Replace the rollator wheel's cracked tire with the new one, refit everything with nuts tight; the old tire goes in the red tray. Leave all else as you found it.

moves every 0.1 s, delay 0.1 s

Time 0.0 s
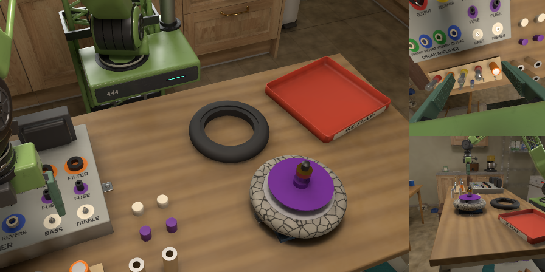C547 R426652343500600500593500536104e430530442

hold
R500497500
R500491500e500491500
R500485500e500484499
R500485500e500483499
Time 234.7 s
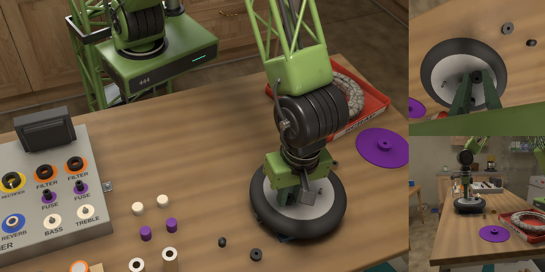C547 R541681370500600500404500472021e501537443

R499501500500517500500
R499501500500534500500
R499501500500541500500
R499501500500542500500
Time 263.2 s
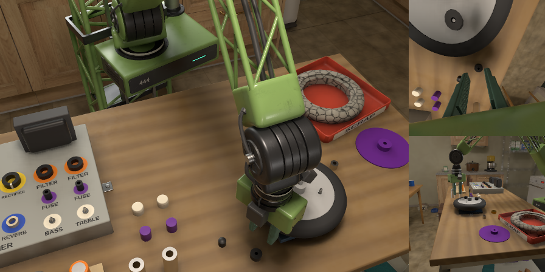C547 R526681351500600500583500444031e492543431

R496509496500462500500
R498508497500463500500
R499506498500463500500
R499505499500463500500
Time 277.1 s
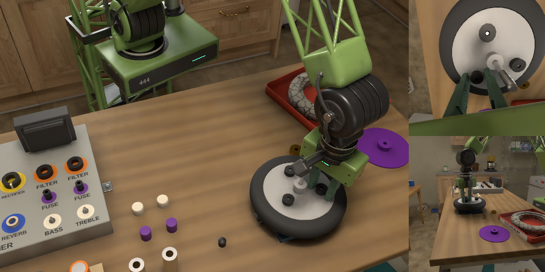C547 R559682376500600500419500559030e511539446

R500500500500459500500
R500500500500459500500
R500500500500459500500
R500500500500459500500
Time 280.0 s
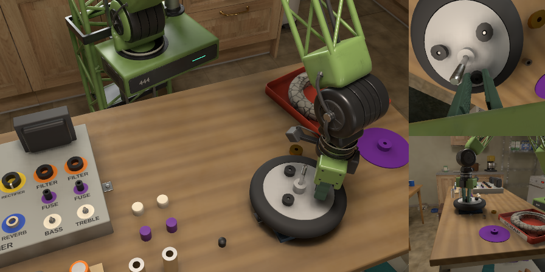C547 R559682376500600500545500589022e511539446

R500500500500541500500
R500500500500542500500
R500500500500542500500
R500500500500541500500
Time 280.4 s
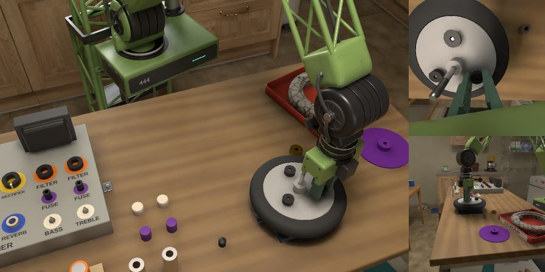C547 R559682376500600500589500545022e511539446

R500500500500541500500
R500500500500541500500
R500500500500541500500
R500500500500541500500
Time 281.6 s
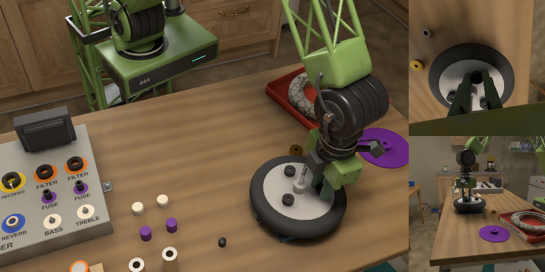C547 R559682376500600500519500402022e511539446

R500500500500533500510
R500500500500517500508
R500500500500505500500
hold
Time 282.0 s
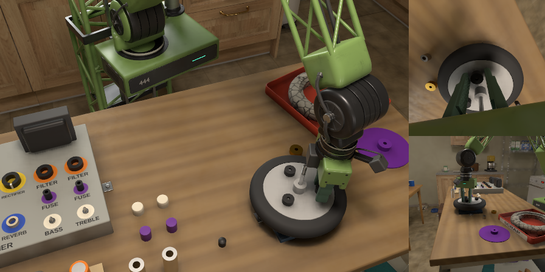C547 R558682376500600500488500401030e511539446

hold
hold
R500500500500483500500
R500500500500465500500
R500500500500459500500
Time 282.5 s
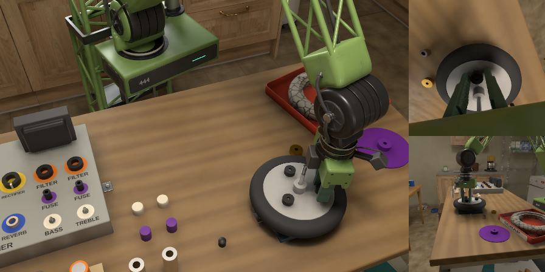C547 R558682376500600500513500401030e511539446

R500500500500459500500
R500500500500459500500
R500500500500459500500
R500500500500459500500
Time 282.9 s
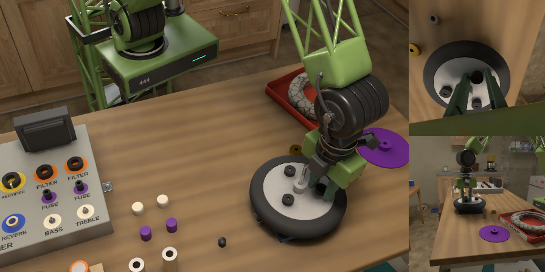C547 R559682376500600500568500427030e511539446

R500500500500459500500
R500500500500459500500
R500500500500459500500
R500500500500459500500
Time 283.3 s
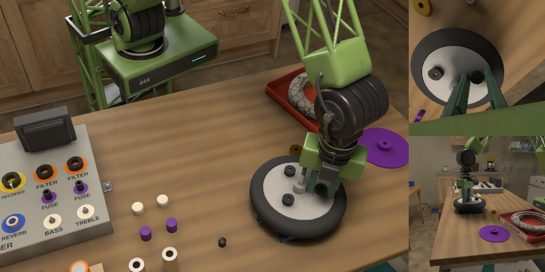C547 R559682376500600500598500480030e511539446

R500500500500459500500
R500500500500459500500
R500500500500459500500
R500500500500459500500
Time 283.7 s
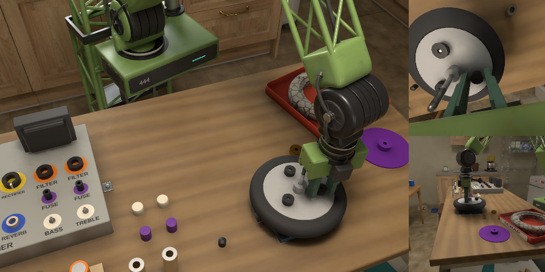C547 R559682376500600500591500541030e511539446

R500500500500459500500
R500500500500459500500
R500500500500459500500
R500500500500459500500
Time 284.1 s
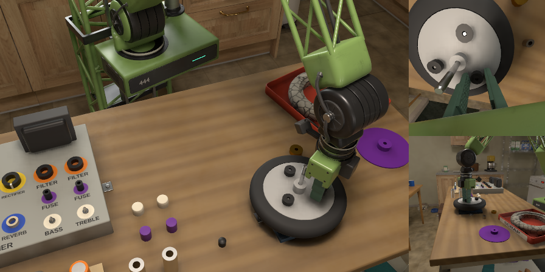C547 R559682376500600500550500586030e511539446

R500500500500459500500
R500500500500459500500
R500500500500459500500
R500500500500459500500
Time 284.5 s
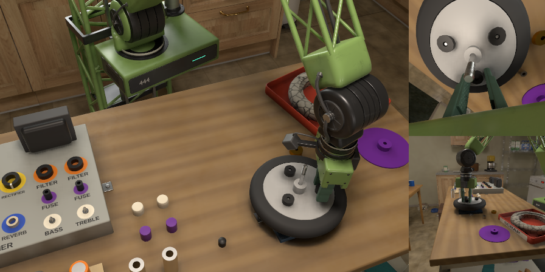C547 R559682376500600500491500600030e511539446

R500500500500459500500
R500500500500459500500
R500500500500459500500
R500500500500459500500
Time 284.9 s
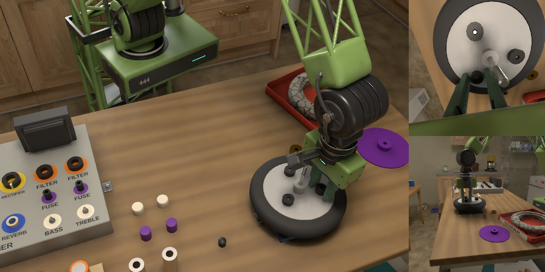C547 R559682376500600500435500576030e511539446

R500500500500459500500
R500500500500459500500
R500500500500459500500
R500500500500459500500
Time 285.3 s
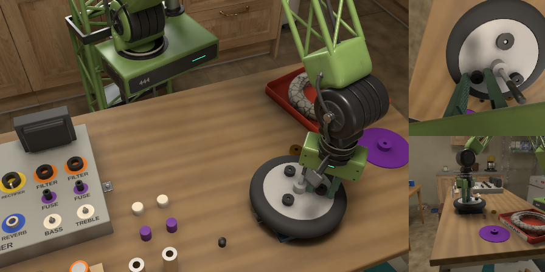C547 R559682376500600500403500524030e511539446

R500500500500459500500
R500500500500459500500
R500500500500467500470
R500500500500483500500
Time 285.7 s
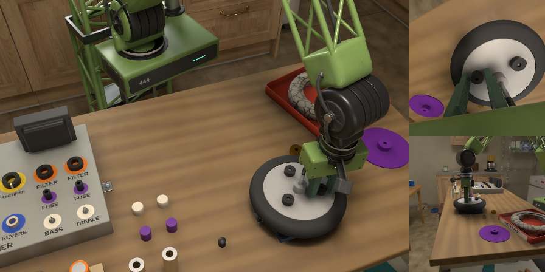C547 R559682376500600500406500467029e511539446

hold
hold
hold
hold
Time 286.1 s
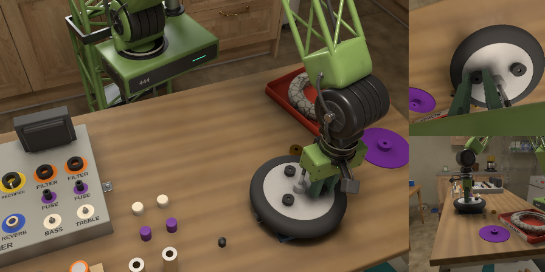C547 R559682376500600500407500463022e511539446

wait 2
R500500500500517500500
R500500500500534500500
R500500500500540500500
R500500500500540500500
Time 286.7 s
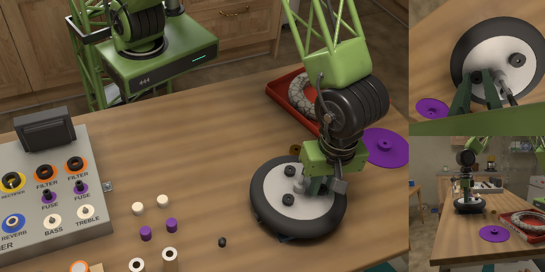C547 R559682376500600500400500502022e511539446

R500500500500540500500
R500500500500540500500
R500500500500540500500
R500500500500540500500
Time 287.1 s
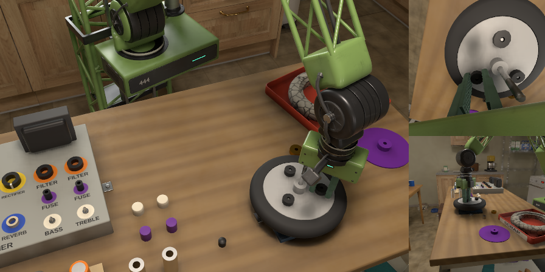C547 R559682376500600500419500559022e511539446

R500500500500540500500
R500500500500540500500
R500500500500540500500
R500500499500540500500
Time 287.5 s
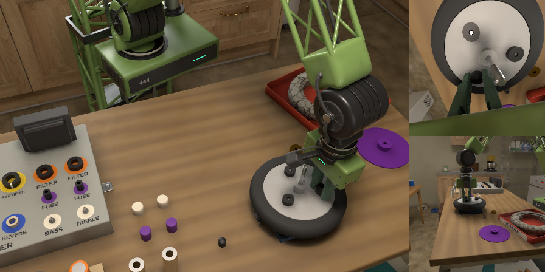C547 R559682376500600500467500594022e511539446

R500500499500540500500
R500500500500540500500
R500500500500539500500
R500500500500539500500
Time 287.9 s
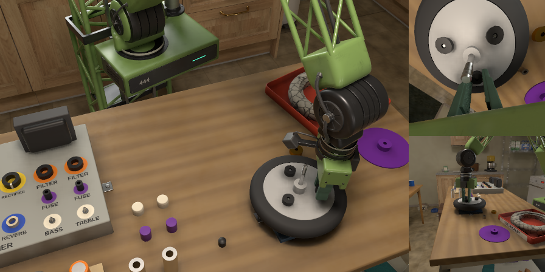C547 R559682376500600500526500597022e511539446

R500500500500540500500
R500500500500540500500
R500500500500540500500
R500500500500540500500
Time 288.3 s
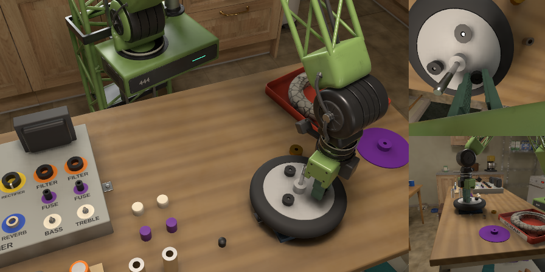C547 R559682376500600500576500565022e511539446

R500500500500540500500
R500500500500540500500
R500500500500540500500
R500500500500540500500
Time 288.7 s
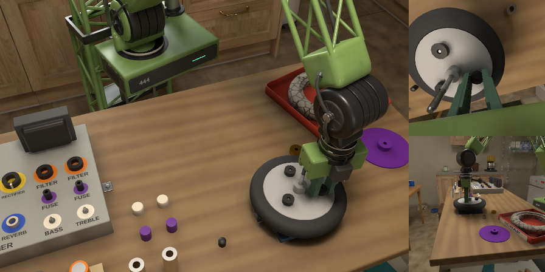C547 R559682376500600500599500510022e511539446

R500500500500540500500
R500500500500540500500
R500500500500540500500
R500500500500540500500
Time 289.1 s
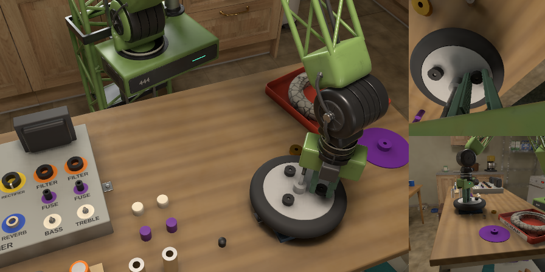C547 R559682376500600500588500452022e511539446

R500500500500540500500
R500500500500541500500
R500500500500542500500
R500500500500536500510
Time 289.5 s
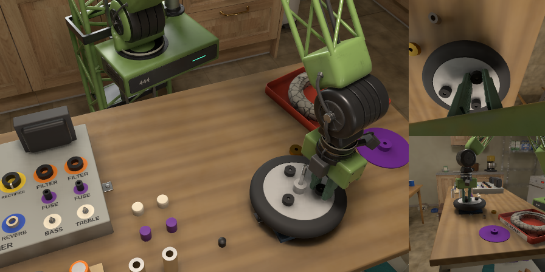C547 R559682376500600500544500410022e511539446

R500500500500520500508
hold
R500500500500501500500
R500500500500495500500
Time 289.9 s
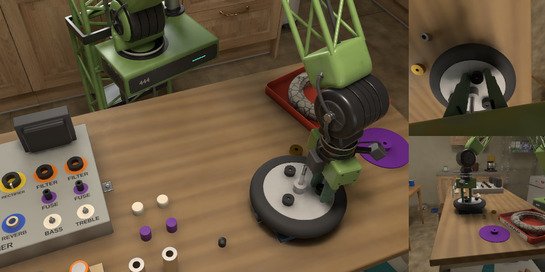C547 R559682376500600500527500404030e511539446

R500500500500479500500
R500500500500465500500
R500500500500460500500
R499500500500459500500
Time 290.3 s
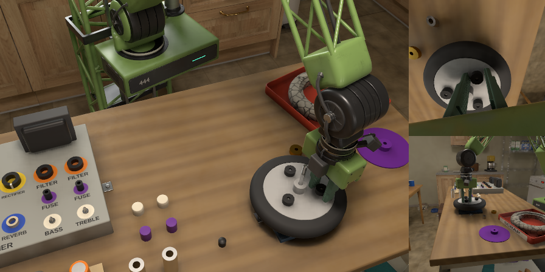C547 R559682376500600500565500424030e511539446

R499500500500460500500
R500500500500460500500
R501500500500460500500
R500500500500460500500
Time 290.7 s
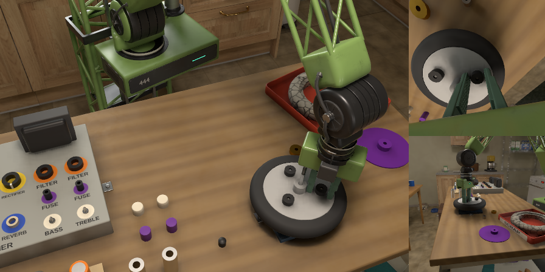C547 R559682376500600500597500475030e511539446

R500500500500460500500
R500500500500460500500
R500500500500460500500
R500500500500460500500
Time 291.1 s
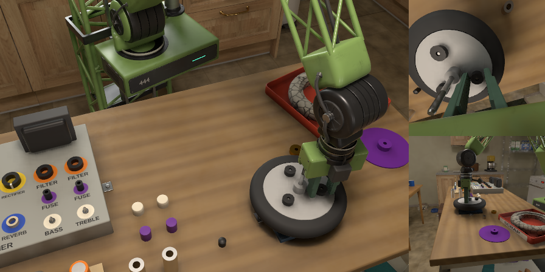C547 R558682376500600500594500535030e511539446

R500500500500460501500
R500500500500460501500
R500500500500460500500
R500500500500460500500
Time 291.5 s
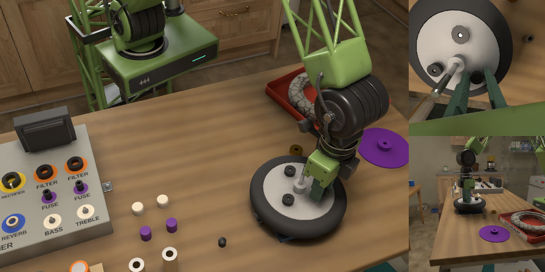C547 R558682376500600500558500582030e511539446

R500500500500460500500
R500500500500460500500
R500500500500461500500
R500500500500461500500
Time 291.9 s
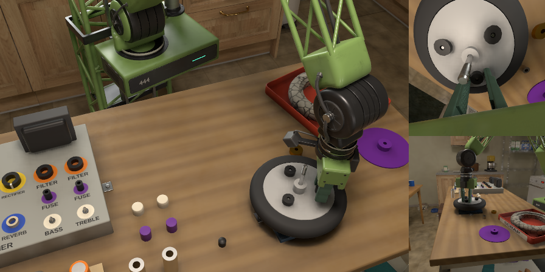C547 R558682376500600500501500600030e511539446

R500500500500460500500
R500500500500460500500
R500500500500460500500
R500500500500460500500
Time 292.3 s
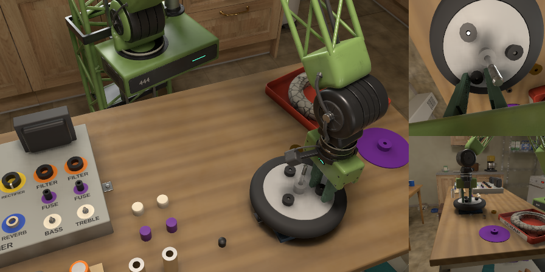C547 R559682376500600500444500583030e511539446

R500500500500460500500
R500500500500460500500
R500500500500460500500
R500500500500460500500
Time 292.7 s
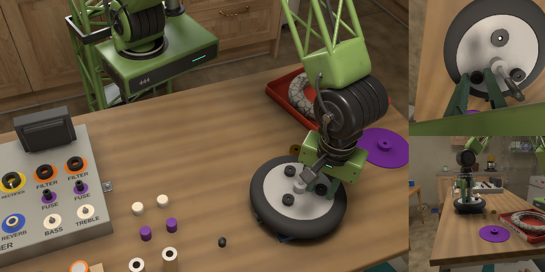C547 R559682376500600500407500537030e511539446

R500500500500460500500
R500500500500460500500
R500500500500460500500
R500500500500468500470
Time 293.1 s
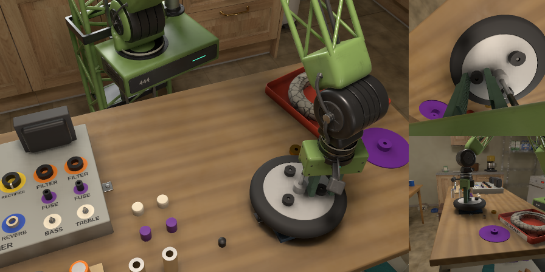C547 R559682376500600500403500477030e511540446

R500500500500484500500
hold
hold
R500499500500500500500
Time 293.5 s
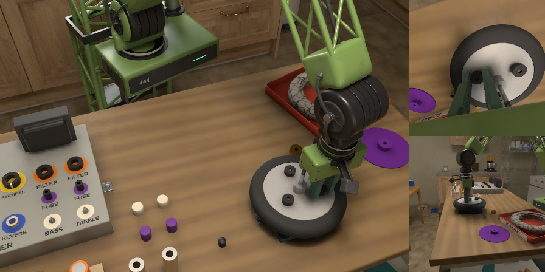C547 R559682376500600500407500463022e511540446

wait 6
R500498500
hold
hold
R500499500500517500500
R500499500500534500500
R500499500500540500500
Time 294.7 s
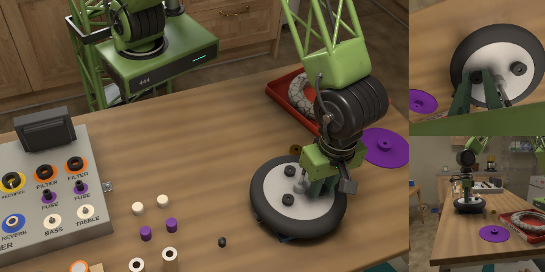C547 R559682376500600500402500480022e511539446

R500499500500541500500
R500499500500541500500
R500499500500540500500
R500498500500540500500
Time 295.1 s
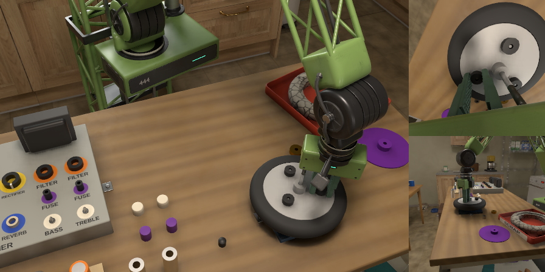C547 R559682376500600500408500540022e511539446

R500498500500541500500
R500499500500541500500
R500499500500541501500
R500499500500541501500
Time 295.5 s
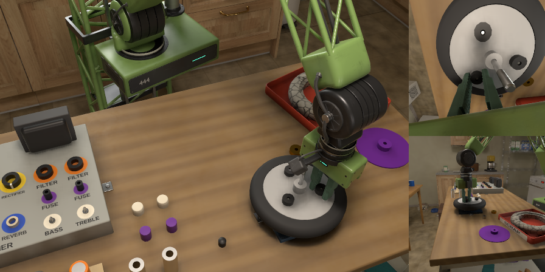C547 R559682376500600500448500585022e511539446

R500498500500540500500
R500498500500540500500
R500498500500541500500
R500499500500541500500
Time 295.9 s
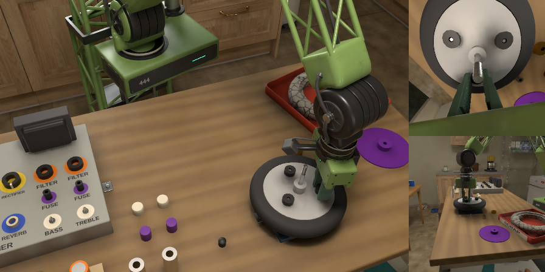C547 R559682376500600500506500600022e511539446

R500499500500541500500
R500499500500541500500
R500499500500541500500
R500498500500540500500
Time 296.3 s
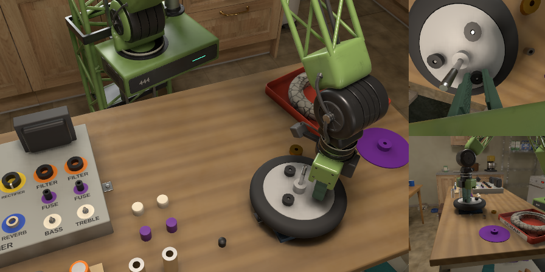C547 R559682376500600500563500577022e511539446

R500499500500540500500
R500499500500541500500
R500499500500541500500
R500498500500541500500
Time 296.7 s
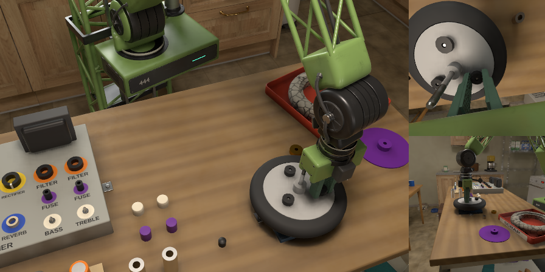C547 R559682376500600500596500527022e511540446

R500498500500541500500
R500498500500540501500
R500499500500540501500
R500499500500541500500
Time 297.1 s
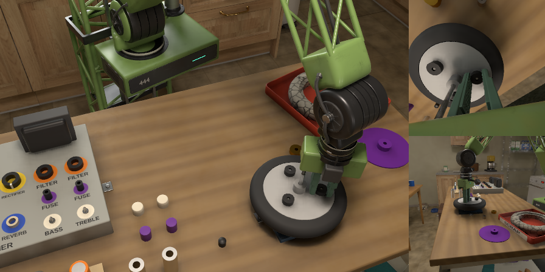C547 R559682376500600500594500467022e511540446

R500498500500541500500
R500498500500541500500
R500498500500542500500
R500499500500543500500
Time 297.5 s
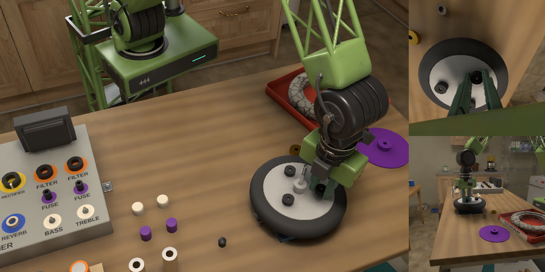C547 R559682376500600500559500419023e511540446

R500499500500542500500
R500499500500531500500
R500499500500514500500
hold
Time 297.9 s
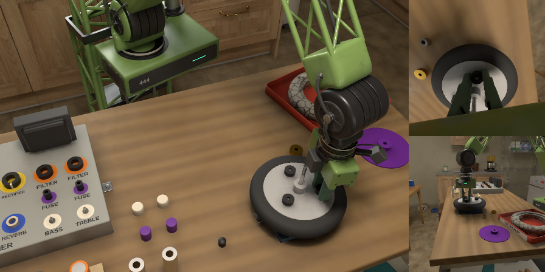C547 R559682376500600500512500401022e511540446

hold
R500499500500513500500
R500499500500523500500
R500499500500518500500
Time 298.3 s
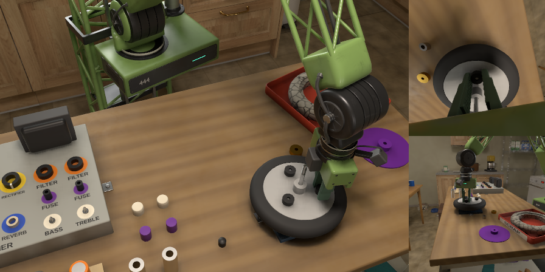C547 R559682376500600500501500400021e511540446

hold
hold
R500499500500514500500
R499499500500525500500
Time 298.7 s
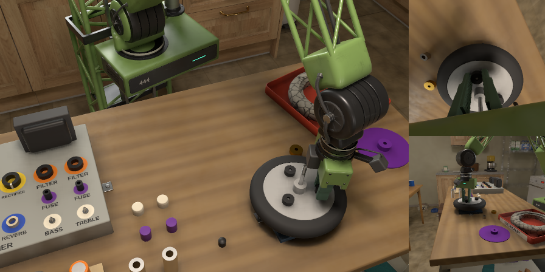C547 R559682376500600500489500401021e511540446

R499499500500519500500
hold
hold
R500499500500502500510
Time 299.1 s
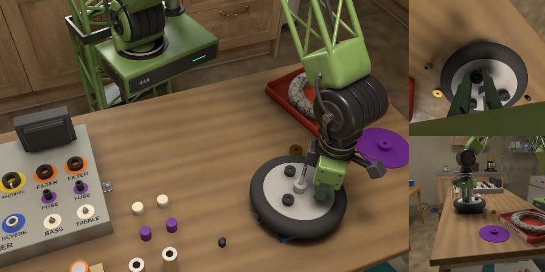C547 R558682376500600500469500405022e511539446

R500499500500502500508
hold
hold
R500499500
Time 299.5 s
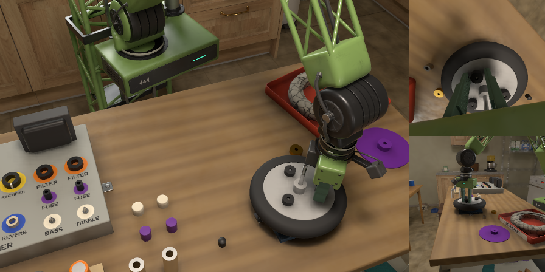C547 R558682376500600500468500405030e511539446

R500490500
R500478500
R500462500
R501452500500499500514
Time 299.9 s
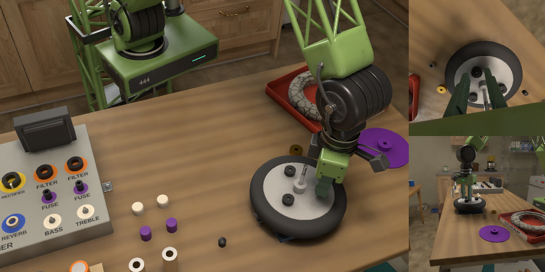C547 R558673376500600500468500405030e508536450

R503446503500496500500
R507448507500493501500
R516456514500490500500
R526467522500488500500
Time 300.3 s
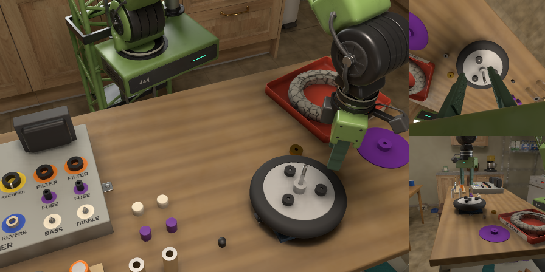C547 R562650380500600500477500403044e504528460

R534485529500487500500
R538500533500487500500
R539512534501487500500
R538520533501487500500
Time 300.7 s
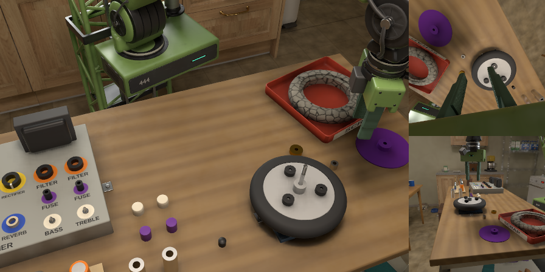C547 R578649393500600500497500400044e511527468

R535526531500487500500
R534528530500487500500
R533531529500487500500
R532533527500487500500
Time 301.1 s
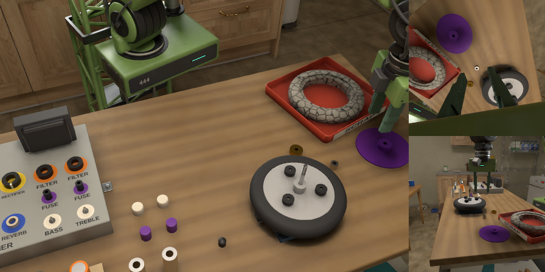C547 R593661406499600500517500401044e523531470

R530534527500487499500
R529536525500487499500
R525536522500487500500
R520533518501487500500
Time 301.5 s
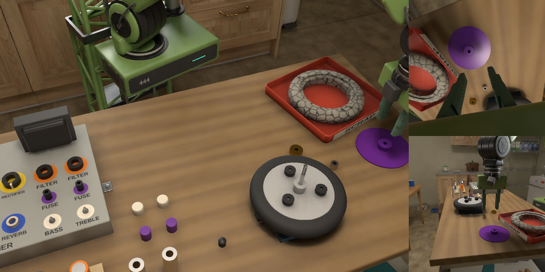C547 R605676417499600499536500407044e535538471

R513526512501487500500
R508518507500487499500
R504510503500490499500
R501506501500494500500
